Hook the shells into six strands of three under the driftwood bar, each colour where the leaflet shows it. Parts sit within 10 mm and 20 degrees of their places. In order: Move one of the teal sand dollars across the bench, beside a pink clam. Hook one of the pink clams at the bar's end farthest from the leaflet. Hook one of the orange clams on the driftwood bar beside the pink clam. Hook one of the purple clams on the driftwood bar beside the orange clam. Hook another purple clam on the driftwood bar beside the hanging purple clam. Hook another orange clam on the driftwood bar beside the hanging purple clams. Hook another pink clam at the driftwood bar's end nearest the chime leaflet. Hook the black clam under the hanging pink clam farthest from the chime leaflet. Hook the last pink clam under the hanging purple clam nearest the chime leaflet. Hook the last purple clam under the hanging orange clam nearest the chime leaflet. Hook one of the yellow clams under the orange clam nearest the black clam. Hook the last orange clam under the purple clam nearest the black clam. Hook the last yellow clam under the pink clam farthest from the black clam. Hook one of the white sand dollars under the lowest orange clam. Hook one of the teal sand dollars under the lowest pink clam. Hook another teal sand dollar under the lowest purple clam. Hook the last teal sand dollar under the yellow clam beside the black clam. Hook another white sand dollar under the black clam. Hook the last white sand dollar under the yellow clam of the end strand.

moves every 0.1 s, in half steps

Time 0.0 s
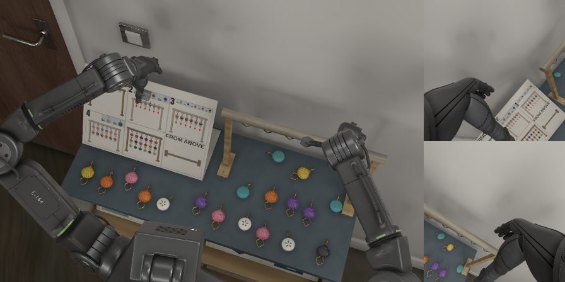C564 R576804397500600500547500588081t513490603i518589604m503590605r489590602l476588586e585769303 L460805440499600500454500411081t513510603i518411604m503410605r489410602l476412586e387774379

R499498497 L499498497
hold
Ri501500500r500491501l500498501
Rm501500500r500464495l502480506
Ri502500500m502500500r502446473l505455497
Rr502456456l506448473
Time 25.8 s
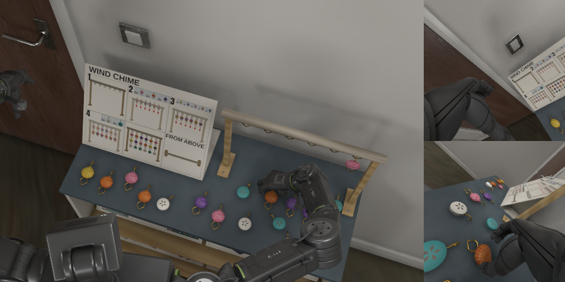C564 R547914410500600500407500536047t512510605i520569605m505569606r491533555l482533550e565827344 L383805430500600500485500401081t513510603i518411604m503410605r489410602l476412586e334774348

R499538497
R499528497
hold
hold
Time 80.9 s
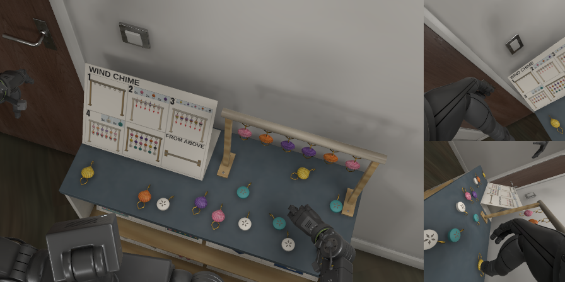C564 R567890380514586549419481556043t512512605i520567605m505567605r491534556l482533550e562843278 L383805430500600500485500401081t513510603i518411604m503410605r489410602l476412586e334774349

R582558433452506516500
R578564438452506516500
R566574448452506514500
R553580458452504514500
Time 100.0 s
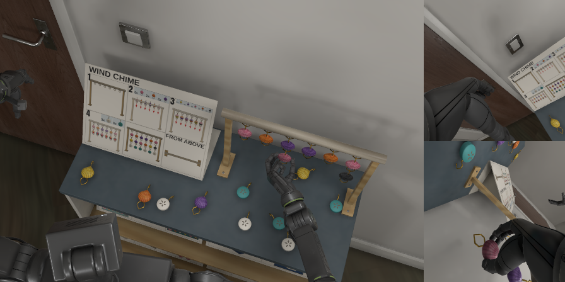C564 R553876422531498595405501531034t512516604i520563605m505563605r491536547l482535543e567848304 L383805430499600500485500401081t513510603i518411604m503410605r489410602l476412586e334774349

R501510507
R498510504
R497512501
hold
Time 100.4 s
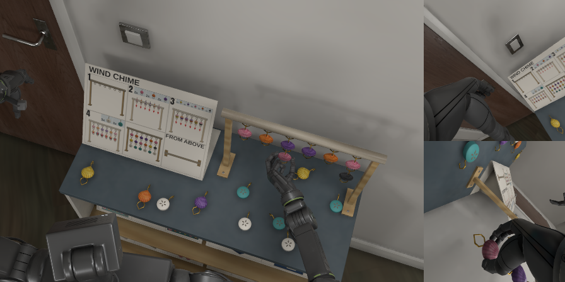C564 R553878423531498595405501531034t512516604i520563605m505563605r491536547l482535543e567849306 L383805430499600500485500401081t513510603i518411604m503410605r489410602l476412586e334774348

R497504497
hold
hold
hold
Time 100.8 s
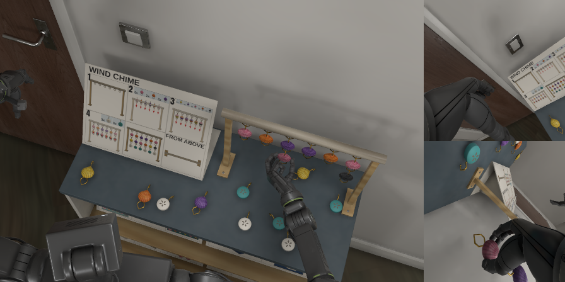C564 R553879423531498595405501531034t512516604i520563605m505563605r491536547l482535543e567849306 L383805430499600500485500401081t513510603i518411604m503410605r489410602l476412586e334774348

Rt501511498i499494499m500494498
R499500497t500504500i500498500m500498500
Rt500499500i500501500m500501500
Rt500499500i500502500
Rt500499500i500502500m500502500
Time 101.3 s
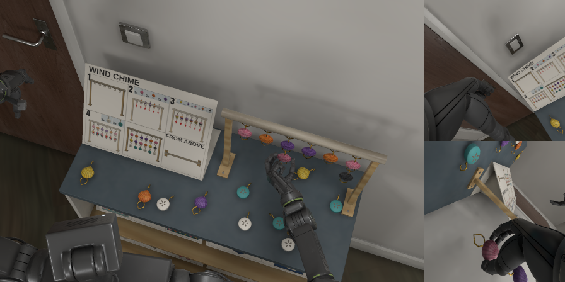C564 R553879423531498595405501531038t512514605i521564605m505564605r491536547l482535543e567849306 L383805430499600500485500401081t513510603i518411604m503410605r489410602l476412586e334774349

R498498495t500498500i500502500m500502500
R495498482t500497500i500503500m500503500
R488498468i500502500m500502500r500500501l500500501
R478500462491500505500t500499500r500500503l500498502
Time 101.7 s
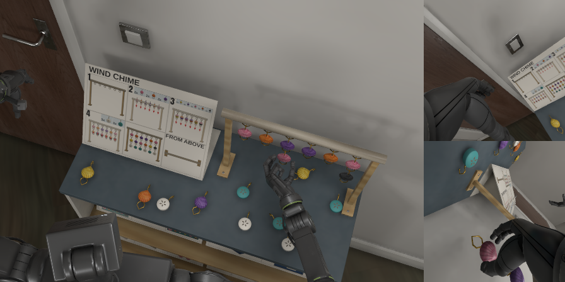C564 R552879420531499595405501531043t512511605i521567605m505567605r492536548l482535543e567848304 L383805430499600500485500401081t513510603i518411604m503410605r489410602l476412586e334774349

R467502466481502509500r500499503l500498505
R452510475470502513500i499500500r500498505l500499503
R437516483462504516500r500499504
R429522488457504518500r500499504l500500501
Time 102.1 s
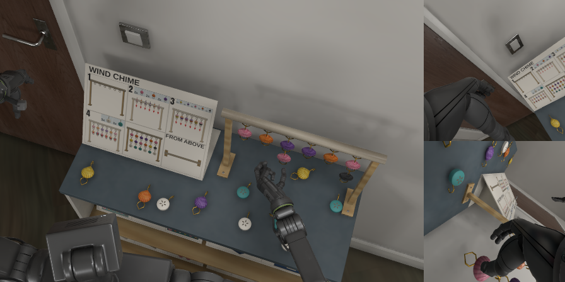C564 R544882416533517593406499533043t512511605i520567605m505567605r492534553l482534547e567847300 L383805430499600500485500401081t513510603i518411604m503410605r489410602l476412586e334774349

R425524491456504520500r500500502
R426524494456504520500r500500502l500500501e473556508
R426524494455504522500l500500501e472554518
R428524495455504522500l501500501e473552527
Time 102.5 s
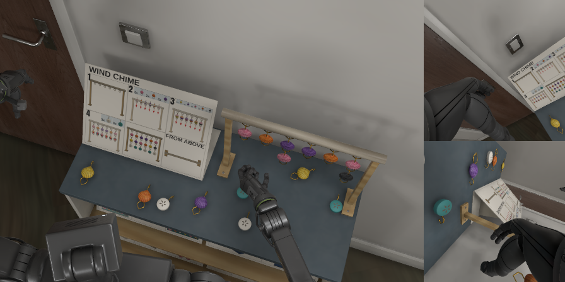C564 R532887415532544584407497536043t512511605i520567605m505567605r492534555l481533548e562857300 L383805430499600500485500401081t513510603i518411604m503410605r489410602l476412586e334774349

R429524493455504522500l501500501e472550534
R427526492456504520500l500500501e472546538
R428526490456504520500l500500501e474542545
R429526488456504520500
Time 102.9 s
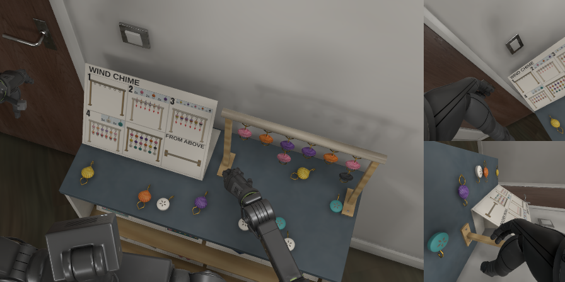C564 R520893414527567569408496540043t512511605i520567605m505567605r492534555l482533549e557865305 L383805430499600500485500401081t513510603i518411604m503410605r489410602l476412586e334774349

R431526489456504520500
R431528487456504520500
R432530485456504520500
R433532484455504522500
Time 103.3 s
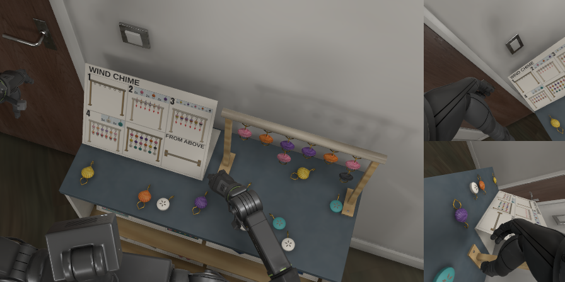C564 R510897411521582552410496542043t512511605i520567605m505567605r492534555l482533549e552871313 L383805430499600500485500401081t513510603i518411604m503410605r489410602l476412586e334774349

R436532483455504522500
R436534483455504522500
R438538482456504520500
R445542482456504520500
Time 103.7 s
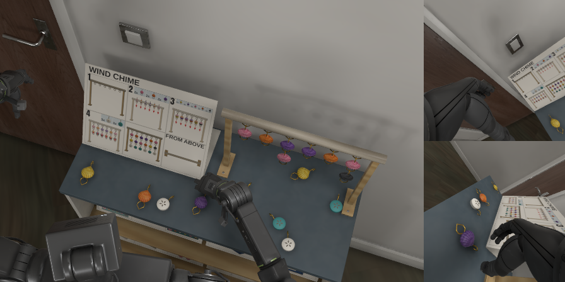C564 R498905407511596526411497546043t512511605i520567605m505567605r492534555l482533549e547876321 L383805430499600500485500401081t513510603i518411604m503410605r489410602l476412586e334774348

R451544483456504520500e471514540
R464540487459504519500e486502537
R478534490465504515500e500492535
R491522496478502510500e504490526
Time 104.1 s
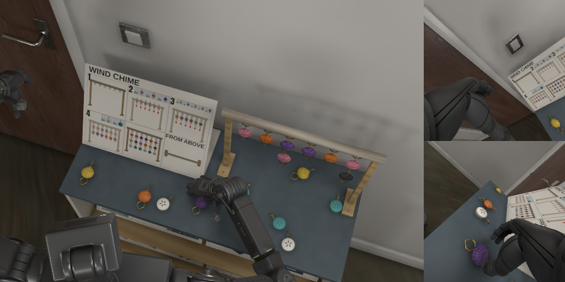C564 R492911405502600506412499548043t512511605i520567605m505567605r492534555l482533549e543877327 L383805430500600500485500401081t513510603i518411604m503410605r489410602l476412586e334774348

hold
R499502497497500503500
hold
hold
hold
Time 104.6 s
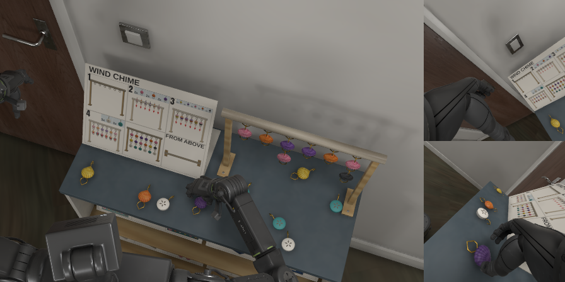C564 R492913405500600501412500548043t512511605i520567605m505567605r492534555l482533549e544876328 L383805430500600500485500401081t513510603i518411604m503410605r489410602l476412586e334774348

R503512499t500497500i500503500m500503500
R503524499
R503536499498500499500
R501538498
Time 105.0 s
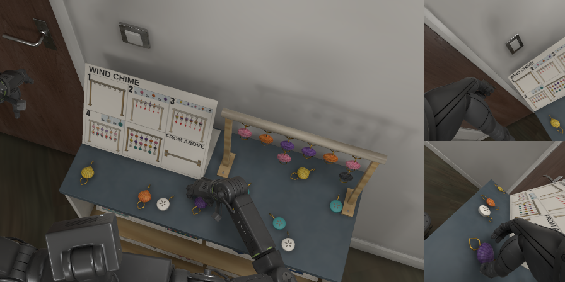C564 R492917405500600500412500548049t512509605i520570605m505570605r492534555l482533549e543877328 L383805430500600500485500401081t513510603i518411604m503410605r489410602l476412586e334774348

R501530498
hold
hold
hold
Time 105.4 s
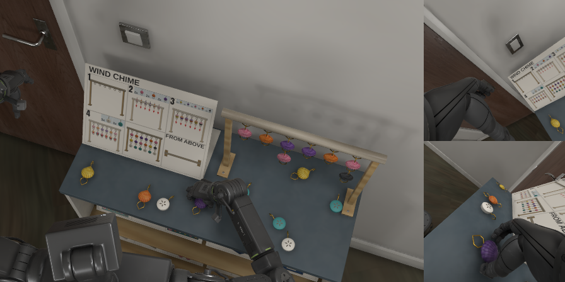C564 R492920405500600500412500548049t512509605i520570605m505570605r492534555l482533549e542878328 L383805430500600500485500401081t513510603i518411604m503410605r489410602l476412586e334774348

hold
R501504498t501503500i500497500m500497500
R501506498502502501500t501509500i500492500m500491500
R501506498t500512500i500488500m500488500
Rt500511500i500488500m500489500
